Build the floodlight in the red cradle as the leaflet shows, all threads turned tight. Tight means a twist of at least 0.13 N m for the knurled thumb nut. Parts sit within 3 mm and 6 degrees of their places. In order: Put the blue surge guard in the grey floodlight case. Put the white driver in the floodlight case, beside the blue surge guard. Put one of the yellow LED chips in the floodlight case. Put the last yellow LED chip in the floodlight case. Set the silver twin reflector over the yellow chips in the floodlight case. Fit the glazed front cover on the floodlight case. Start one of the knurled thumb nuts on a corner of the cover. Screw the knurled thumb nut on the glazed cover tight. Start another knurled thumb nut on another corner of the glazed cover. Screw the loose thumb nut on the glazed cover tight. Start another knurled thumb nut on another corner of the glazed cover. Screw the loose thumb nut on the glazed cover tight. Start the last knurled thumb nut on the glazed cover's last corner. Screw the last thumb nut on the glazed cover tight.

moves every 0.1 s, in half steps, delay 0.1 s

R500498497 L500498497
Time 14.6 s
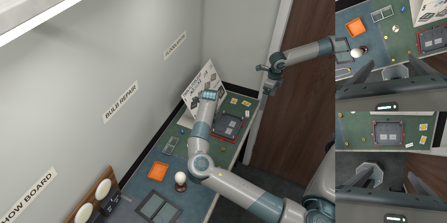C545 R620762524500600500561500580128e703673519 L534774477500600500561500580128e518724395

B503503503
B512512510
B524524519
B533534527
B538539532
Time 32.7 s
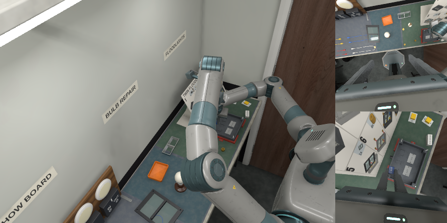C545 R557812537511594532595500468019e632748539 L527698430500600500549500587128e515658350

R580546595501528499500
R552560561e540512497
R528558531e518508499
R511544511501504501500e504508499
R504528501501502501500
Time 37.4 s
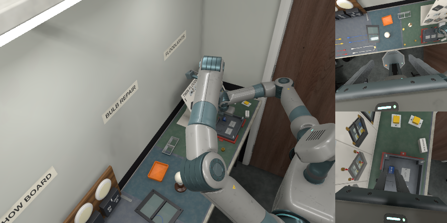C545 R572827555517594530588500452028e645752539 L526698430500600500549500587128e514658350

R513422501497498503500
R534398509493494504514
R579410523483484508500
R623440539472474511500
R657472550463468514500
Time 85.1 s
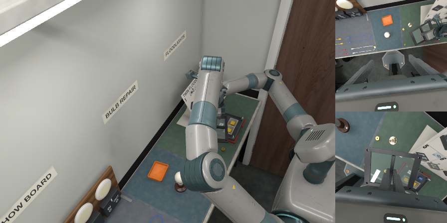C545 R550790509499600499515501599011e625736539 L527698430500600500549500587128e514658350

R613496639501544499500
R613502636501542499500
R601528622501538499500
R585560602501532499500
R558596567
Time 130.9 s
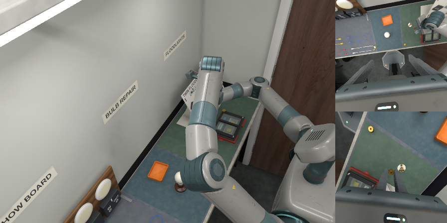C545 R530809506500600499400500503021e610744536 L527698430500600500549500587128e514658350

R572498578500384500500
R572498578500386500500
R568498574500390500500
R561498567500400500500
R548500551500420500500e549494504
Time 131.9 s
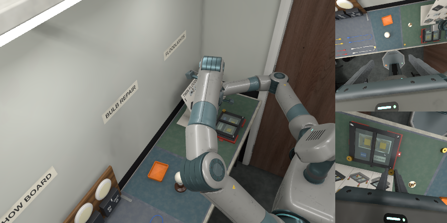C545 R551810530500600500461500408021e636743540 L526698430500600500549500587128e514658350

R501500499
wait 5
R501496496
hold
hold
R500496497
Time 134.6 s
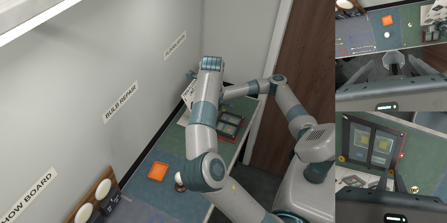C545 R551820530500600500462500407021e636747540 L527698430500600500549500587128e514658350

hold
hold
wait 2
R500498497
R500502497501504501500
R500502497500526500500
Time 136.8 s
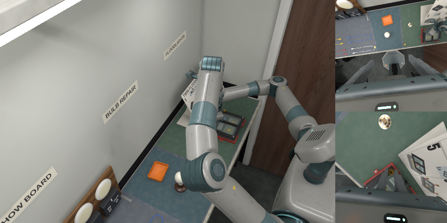C545 R552822530500600500484500599021e636749540 L527698430500600500549500587128e514658350

R500498497500654500500
R499498499500654500500
R499498499500654500500e494502500
R499498499500654500500
R499498499500654500500
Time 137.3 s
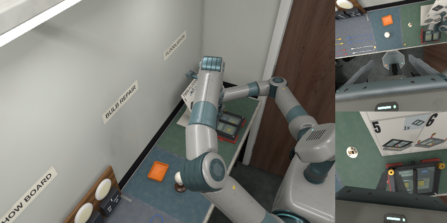C545 R552822530500600500577500563021e636750539 L527698429500600500549500587128e514658350

R499498499500654500500
R499498499500654500500
R500498500501654501500e497500500
R500498500501654501500
R500498500500648500500
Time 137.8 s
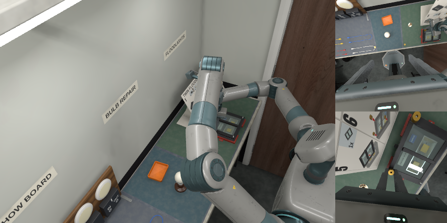C545 R551822530500600500594500465021e636751539 L527698430500600500549500587128e514658350

R501498499500620500500
R501498499500588500500
R501498499500550500500
hold
hold
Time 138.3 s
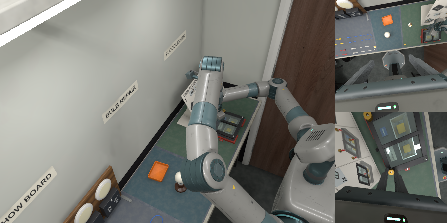C545 R551822530500600499551500414021e636752539 L526698430500600500549500587128e514659350

hold
R501498499501502499500
hold
hold
hold
R501498499500500500510
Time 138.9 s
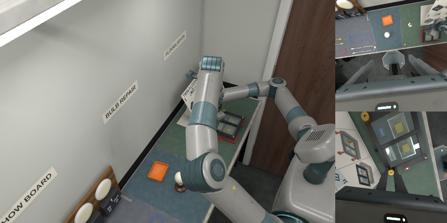C545 R551822530500600500549500413021e636752539 L526698430500600500549500587128e514659350

R501498499500500500509
hold
hold
R500496497500496500500
R500496497501470501500
R500496497501438501500
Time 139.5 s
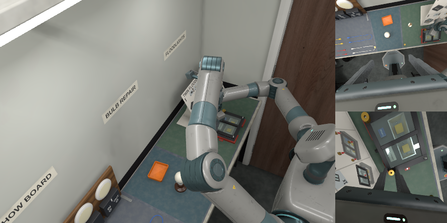C545 R551822530500600499550499413030e636752539 L527698430500600500549500587128e514659350

R500498497501400501500
R501498496500374500500e494494500
R501498496500356500500
R501498499500348500500
R501498499500346500500
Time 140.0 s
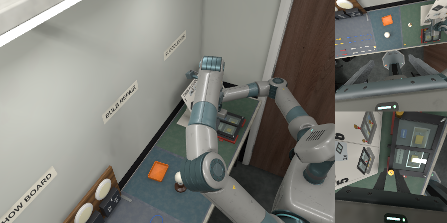C545 R551822530500600500591500459030e636751539 L527698430500600500549500587128e514658350

R501496499500344500500e494496500
R500496497501344501500
R500496497501344501500
R500498497501344501500e496490501
R500498497501344499500
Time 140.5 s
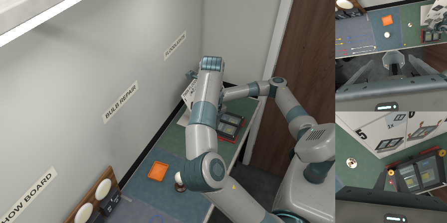C545 R551822530500600500574501567030e636750539 L527698430500600500549500587128e514658350

R500498497501344499500
R501496499501344499500
R501496499500344500500
R501496499500344500500
R501498499500344500500e497496500
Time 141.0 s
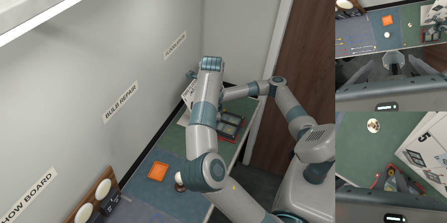C545 R551822530500600500488500599030e636749540 L526698430500600500549500587128e514659350

R500498497500344500500
R500498497501344501500
R501498496500344500500
R503498497500344500500e494494500
R501498499500342500500
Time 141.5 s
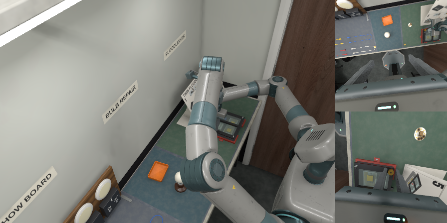C545 R551822530500600500404500528030e636749540 L526698430500600500549500587128e514658350

R500498497500342500500
R500498497501344501500
R500496497501344501500e494494500
R500496497500344500500
R500496497500346500500
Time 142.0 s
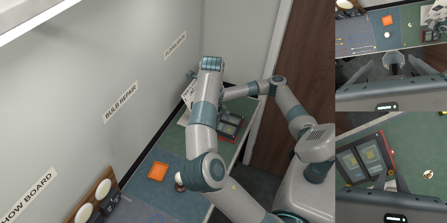C545 R551822530500600500422500437030e636748540 L526698430500600500549500587128e514658350

R500498497500370500500
R501498499500402500485
R501498499500440500500
hold
hold
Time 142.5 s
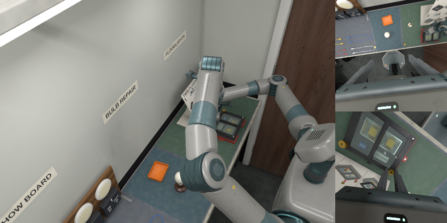C545 R551822530500600500493500400021e636747540 L526698430500600500549500587128e514658350

R501498499500498500500
R501498499500524500492
R501498499500554500500
R501498499500592500500e494498500
R501498499500622500500
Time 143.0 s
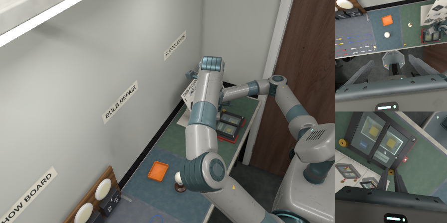C545 R551822530500600500482500402020e636748540 L526698429500600500549500587128e514658350

R503498497500642500500
R501498496500652500500
R501498496500654500500e500504500
R501498496500656500500
R501498496500656500500
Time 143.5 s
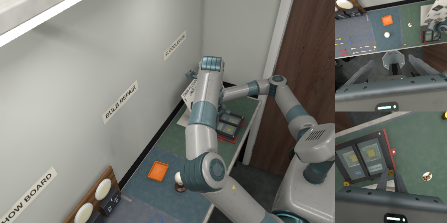C545 R551822530500600500414500449020e636748540 L526698430500600500549500587128e514658350

R501498496500656500500
R500498497500656500500e497500500
R500498497500656500500
R500498497500656500500
R500498497500656500500
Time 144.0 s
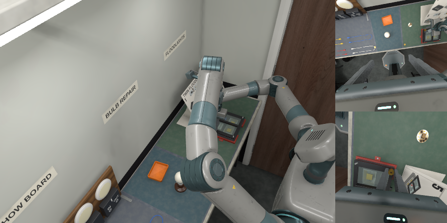C545 R551822530500600500413500550020e636748540 L527698430500600500549500587128e514658350

R500498497500656500500
R500498497500656500500
R500498497500656500500e497502500
R500498497500656500500
R500498497500658500500
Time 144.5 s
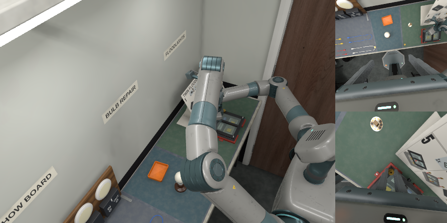C545 R552822530500600500512500599020e636750540 L527698430500600500549500587128e514659350

R499498499500658500500
R499498499500656500500
R499498499500656500500e496506499
R499498499500656500500
R500498500500656500500
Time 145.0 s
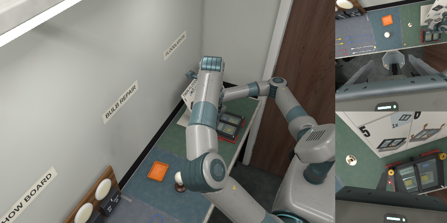C545 R551822530500600500593500538020e636751539 L527698430500600500549500587128e514658350

R500498500500656500500e497502500
R501498499500656500500
R501498499500658500500
R501498499500638500500
R501498499500606500500
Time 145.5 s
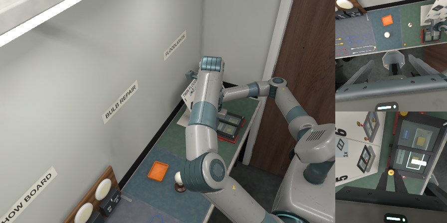C545 R551822530500600500584500446020e636751539 L526698429500600500549500587128e514658350

R501498499500566500500
R501498499500536500500
hold
hold
hold
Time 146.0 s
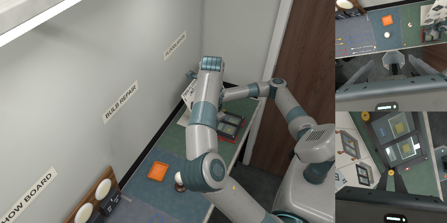C545 R551822530500600500549500413020e636752539 L526698429500600500549500587128e514658350

hold
R501496499500500500510
hold
R500498497
R499498496500480500500
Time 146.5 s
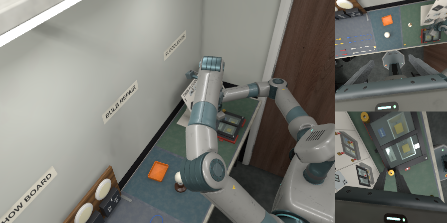C545 R551822530500600500548500412030e636752539 L527698430500600500549500587128e514658350

R500498497500452500500e494496500
R500496497500414500500
R501496499500382500500
R503498497500362500500
R503498497500350500500e496490501
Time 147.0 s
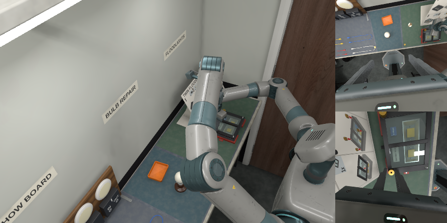C545 R551822530500600500577500436030e636752539 L527698430500600500549500587128e514658350

R501498496500346500500
R500496497501344501500
R500496497501344501500
R501498499501344501500
R501498499501344499500
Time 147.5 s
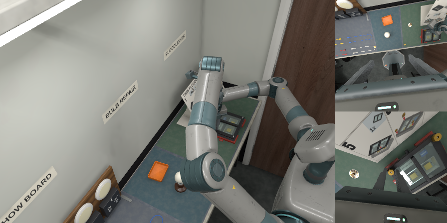C545 R551822530500600500594500533030e636750540 L526698430500600500549500587128e514658350

R500498497501344499500e492494500
R500498497501344499500
R500496497500344500500
R500498497500344500500
R501498499500344500500e499492501
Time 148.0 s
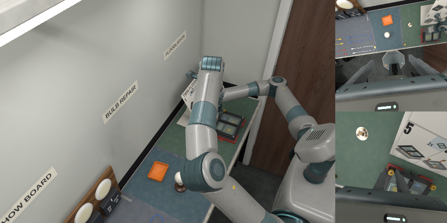C545 R551822530500600500517500599030e636750539 L526698430500600500549500587128e514658350

R501498499500344500500
R501496499501344501500
R500496497500344500500
R500496497500344500500
R500498497500344500500e494496500
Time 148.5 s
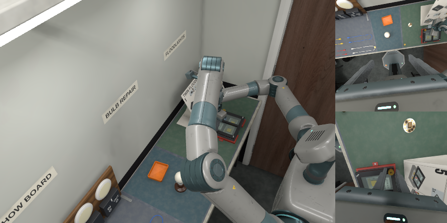C545 R551822530500600500416500554030e636749540 L527698430500600500549500587128e515659350

R500498497500344500500
R500498497501344501500
R500496497501344501500
R503496497500342500500e494494500
R501496499500342500500
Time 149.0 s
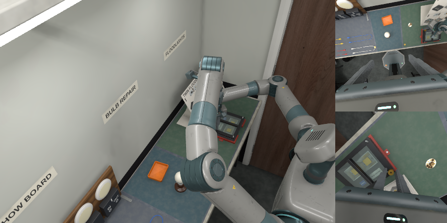C545 R551822530500600500412500453030e636748540 L527698430500600500549500587128e514658350

R500498497500344500500
R500498497500358500500
R500498497500390500500
R501498499500426500484
R503498497500460500500
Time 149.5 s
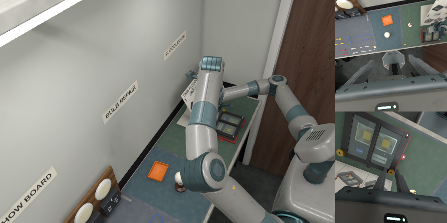C545 R551822530500600500481500402030e636747540 L526698430500600500549500587128e514658350

hold
hold
R503498497500512500500
R503498497500540500490e494496500
R503498497500576500500
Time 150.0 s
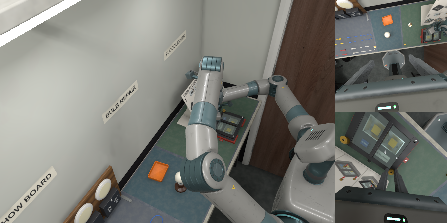C545 R551822530500600500497500400021e636748540 L526698430500600500549500587128e514658350

R503498497500612500500
R503498497500636500500
R503498497500650500500
R501498496500656500500e497500500
R501498496500658500500
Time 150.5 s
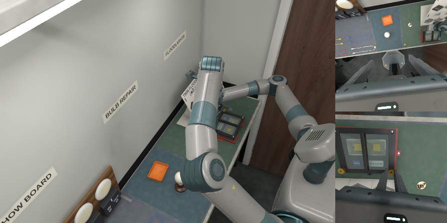C545 R551822530500600500426500433021e636748540 L526698430500600500549500587128e514658350

R501498496500658500500
R501498496500658500500
R501498496500658500500
R501498496500658500500
R500498497500658500500e500504500
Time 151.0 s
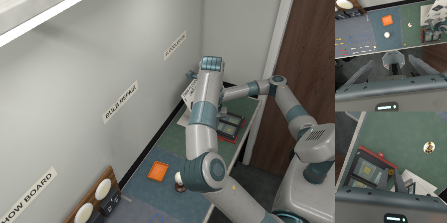C545 R551822530500600500403500522021e636748540 L527698430500600500549500587128e514658350

R500498497500656500500
R500498497500656500500
R500498497500656500500
R500498497500656500500e500502500
R500498497500656500500
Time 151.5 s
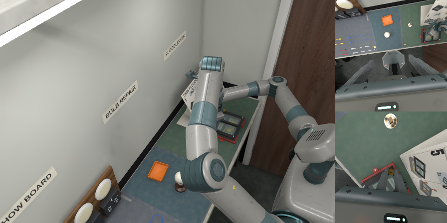C545 R552822530500600500473500596021e636750540 L527698430500600500549500587128e514658350

R500498497500656500500
R499498499500656500500
R499498499500656500500
R499498499500656500500e497502500
R499498499501658501500
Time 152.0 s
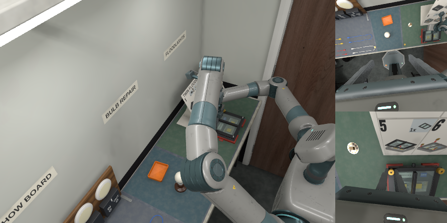C545 R552822530500600500570500571021e636751539 L527698430500600500549500587128e514658350

R500498500500658500500
R500498500500656500500
R500498500500656500500
R501498499500656500500e496506499
R501498499501648499500
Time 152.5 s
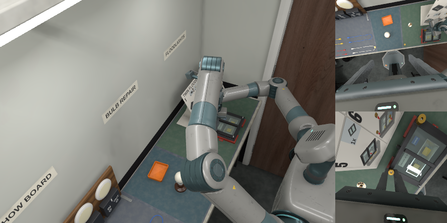C545 R551822530500600499593500463021e636752539 L526698429500600500549500587128e514659350

R501498499501618499500
R501498499500582500500
R501498499500546500500
hold
hold
